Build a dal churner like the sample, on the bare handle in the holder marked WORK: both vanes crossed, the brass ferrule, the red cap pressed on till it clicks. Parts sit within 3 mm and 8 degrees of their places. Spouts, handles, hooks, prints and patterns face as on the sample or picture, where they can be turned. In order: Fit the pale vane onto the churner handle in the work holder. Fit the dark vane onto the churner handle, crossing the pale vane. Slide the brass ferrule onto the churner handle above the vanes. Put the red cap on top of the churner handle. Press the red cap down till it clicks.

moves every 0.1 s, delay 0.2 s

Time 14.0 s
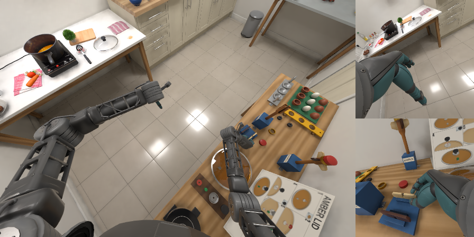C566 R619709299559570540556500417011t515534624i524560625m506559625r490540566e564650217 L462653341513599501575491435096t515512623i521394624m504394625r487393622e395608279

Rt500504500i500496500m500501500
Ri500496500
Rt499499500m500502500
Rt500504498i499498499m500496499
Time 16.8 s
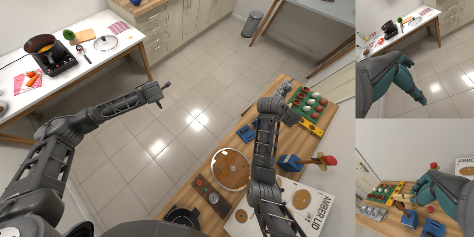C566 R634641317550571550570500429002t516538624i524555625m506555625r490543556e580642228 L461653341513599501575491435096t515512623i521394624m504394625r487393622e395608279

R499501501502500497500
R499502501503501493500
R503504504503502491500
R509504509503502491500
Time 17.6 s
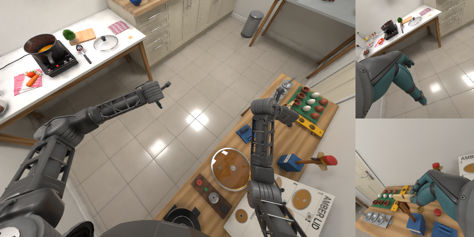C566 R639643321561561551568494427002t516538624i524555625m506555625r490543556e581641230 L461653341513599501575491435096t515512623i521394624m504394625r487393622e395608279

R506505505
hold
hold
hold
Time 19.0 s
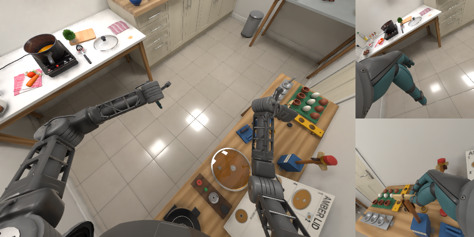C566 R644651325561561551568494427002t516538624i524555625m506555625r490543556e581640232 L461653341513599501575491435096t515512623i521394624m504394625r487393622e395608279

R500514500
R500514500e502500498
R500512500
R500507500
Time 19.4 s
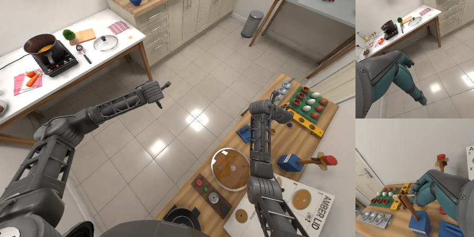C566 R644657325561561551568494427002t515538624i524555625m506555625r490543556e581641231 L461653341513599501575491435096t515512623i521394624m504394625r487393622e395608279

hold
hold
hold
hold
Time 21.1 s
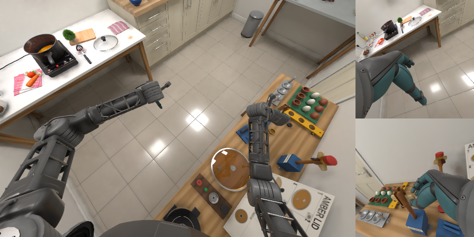C566 R641659322561561551568494427021t515529624i524565625m506564625r490540564e580643228 L462654341513599501575491435096t515512623i521394624m504394625r487393622e395608279

R464528483497504506500
R465538489496505507500
R464542491496506507500
R464543490497506507500e479504500
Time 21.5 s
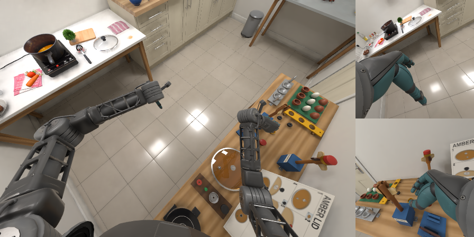C567 R630663317558567546564496424021t515529624i524565625m506565625r490541566e575641225 L465648344513599501575491435096t515512623i521394624m504394625r487393622e399603282

R465543490497506508500
R467542491497505508500
R470541492497504507500
R477536494497503505500
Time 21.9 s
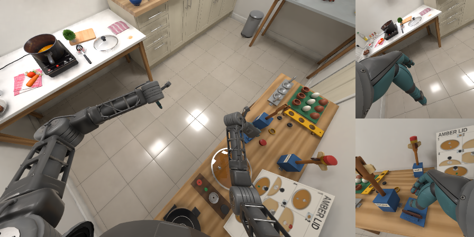C567 R615681312554575538558500419021t515529624i524565625m506565625r490541566e566643225 L465648344513599501575491435096t515512623i521394624m504394625r487393622e399603282

R489527497498502503500
R497516500
R500507500
hold
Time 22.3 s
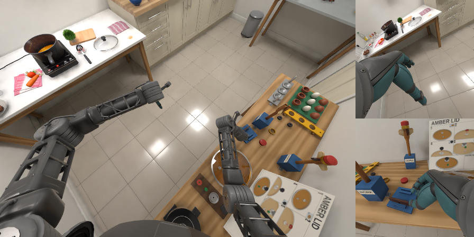C566 R605699308552578534556500417021t515529624i524565625m506565625r490541566e558648224 L462653341513599501575491435096t515512623i521394624m504394625r487393622e396608279

hold
hold
hold
R503506503500501500500
R507512506t500501500i500499500m500499500
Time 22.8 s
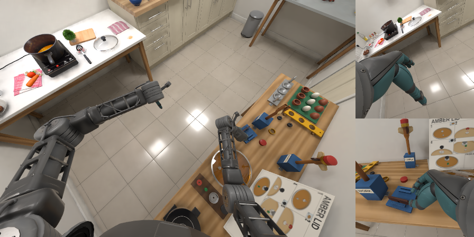C566 R605699308551579535556500417021t515529624i524565625m506565625r490541566e558648224 L461654341513599501575491435096t515512623i521394624m504394625r487393622e395608279

R510516509500501500500t500504499m500498499
R511517510500501500500t500503500i500497500m500497500
R510516509t500504499i500498499m500498499
R508512506t500502501i500496500m500497501
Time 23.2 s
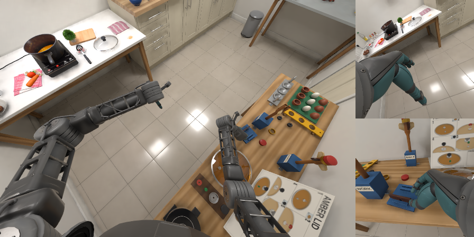C566 R609705311552579534554500416017t515531624i524564625m506563625r490541566e559646230 L461654341513599501575491435096t515512623i521394624m504394625r487393622e395608279

R505508503t500502501i500496501m500496501
R503505502t500502501i500497501
Rt500504500i500495500m500494500
Rt500505500i500493500m500494500
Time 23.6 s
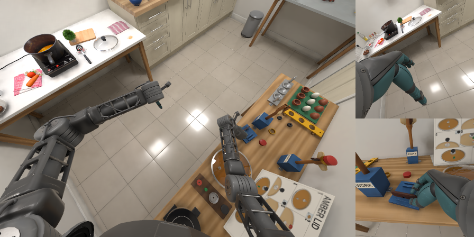C567 R615704315552579533554500416011t515534625i524559626m506559626r490541566e564638237 L465648344513599501575491435096t515512623i521394624m504394625r487393622e399603282

Rt500505500m500494500
Rt500503500i500494499m500499499
Rt500506498i499497498m500497498
R500498500t501511495i499496497m500495496r500500497
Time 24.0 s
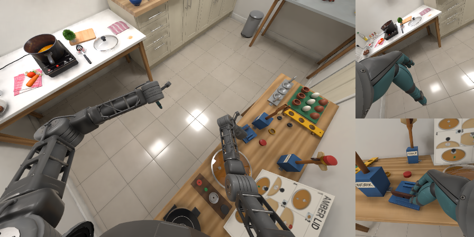C567 R615704315552579534554500416004t515536625i524554626m506555626r490541566e564638237 L465648344513599501575491435096t515512623i521394624m504394625r487393622e399603282

R500494500t501516494i498494497m500493496
R500486499t501514495r500500497
R499478498m499493497r500500497
R495468495
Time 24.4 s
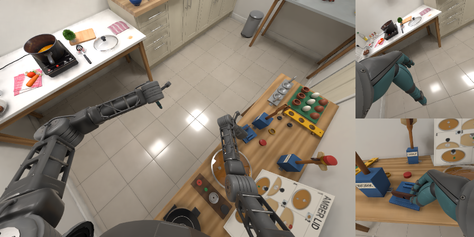C566 R611706313552579534554500416002t515538624i524555625m507554625r490541563e561644233 L461654341513599501575491435096t515512623i521394624m504394625r487393622e395608279

R492460492r500500497e500508483
R489454489e500508482
R488450488r500501497e499506484
R487447487e498504488
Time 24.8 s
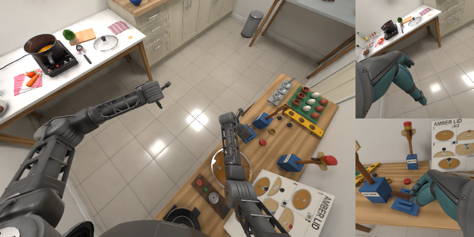C566 R608691310552579534554500416002t515538624i524555625m506554625r490541559e560647226 L461654341513599501575491435096t515512623i521394624m504394625r487393622e395608279

R488447487e500503491
R491447488500498500500r500501498e503503493
R495447489500495500500e504502494
R502450491500490500500
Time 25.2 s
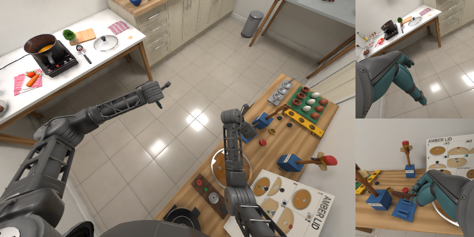C566 R603669305551579535555500417002t515538624i524555625m506554625r490542557e560649222 L461654341513599501575491435096t515512623i521394624m504394625r487393622e395609279

R509455493500486499500
R517464496500482499500
R521473499500481499500
R523482501499480499500
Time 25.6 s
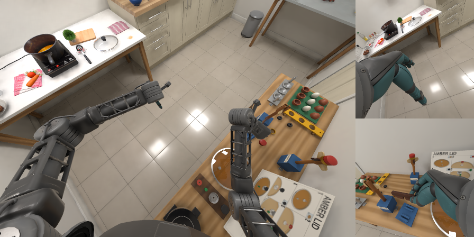C566 R606650302544578544570501429002t515538624i524555625m506554625r490542556e566650217 L461654341513599501575491435096t515512623i521394624m504394625r487393622e395608279

R524486503500480499500
R525490504500480500500
R526492504500481500500e526496481
R527495505500480500500
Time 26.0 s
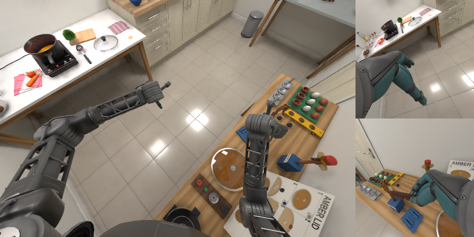C566 R616643304530579554587500451002t515538624i524555625m506554625r490542556e575649210 L461654341513599501575491435096t515512623i521394624m504394625r487393622e395608279

R527497506500480500500
R527499506500480500500
R527499506500480500500
R528499506500480500500
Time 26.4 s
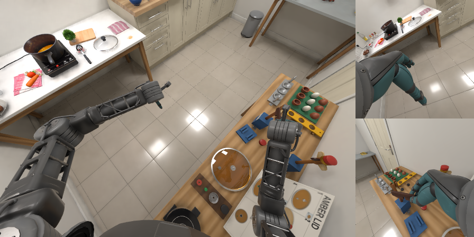C567 R630637309514579560597500477002t515538624i524555625m506554625r490542556e589641205 L465648344513599501575491435096t515512623i521394624m504394625r487393622e399603282

R528500507500481500500e525488484
R528500507501481499500e526486486
R528500507500480499500e526485487
R527501507500480500500e526484491
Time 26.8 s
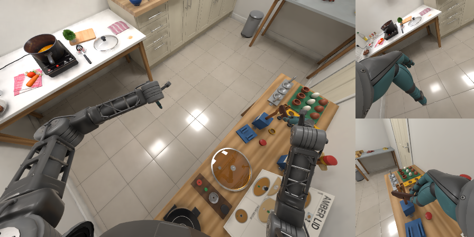C566 R637642309497579562600500506002t515538624i524555625m506554625r490542556e596642197 L461654341513599501575491435096t515512623i521394624m504394625r487393622e395608279

R527500507500480500500i498492497m500494498r500501500
R528500507500480500500
R528500507500480500500
R528500508500481501500
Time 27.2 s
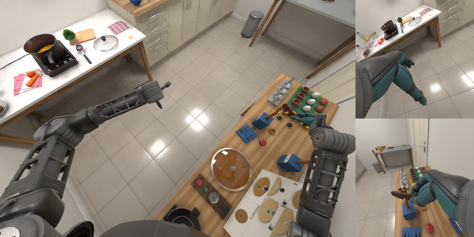C566 R648642312480579558594499534002t515538624i523554625m506554626r490543556e607634194 L461653341513599501575491435096t515512623i521394624m504394625r487393622e395608279

R527500508500481501500
R527500508500481500500
R525499508501482500500
R520499506501485500500
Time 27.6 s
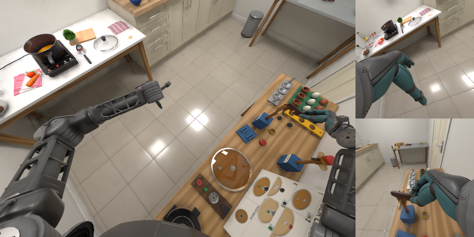C566 R659642315464579550581500558002t515538624i523554625m506554626r490543556e616625197 L462653341513599501575491435096t515512623i521394624m504394625r487393622e395608279

R514499504500489499500
R507501502
hold
R499501500500500500500
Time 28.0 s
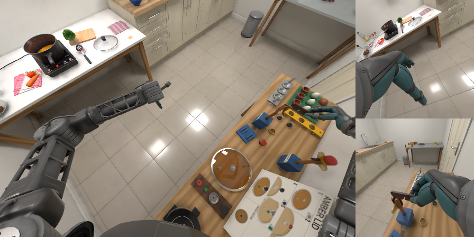C567 R669636319457579544571499570002t515538624i523554625m506554626r490543556e623615206 L465648344513599501575491435096t515512623i521394624m504394625r487393622e399603282

hold
hold
hold
R495500505
R490499511501501499500
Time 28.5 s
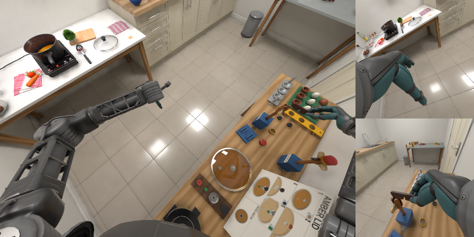C566 R665641317457579544571499570002t515538624i523554625m506554626r490543556e620620204 L461653341513599501575491435096t515512623i521394624m504394625r487393622e395608279

R485499517501502498500
R483501518501503497500
R485503516
R490505511
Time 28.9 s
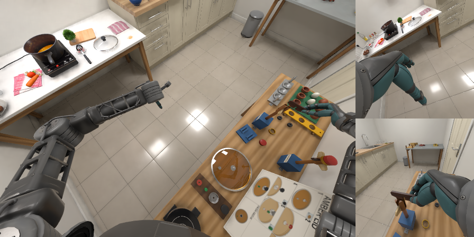C566 R660641323460580546573497569002t515538624i523554625m506554626r490543556e618622206 L462653341513599501575491435096t515512623i521394624m504394625r487393622e395608279

R496503506
hold
hold
hold
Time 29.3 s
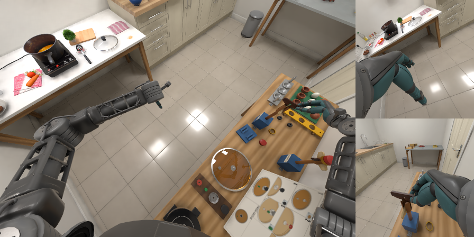C566 R657643326461580546573496568002t515538624i523554625m506554626r490543556e617623207 L461653341513599501575491435096t515512623i521394624m504394625r487393622e395608279

Rt502513495i499493497m499493496
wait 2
R500503500
R500506500
R500509499
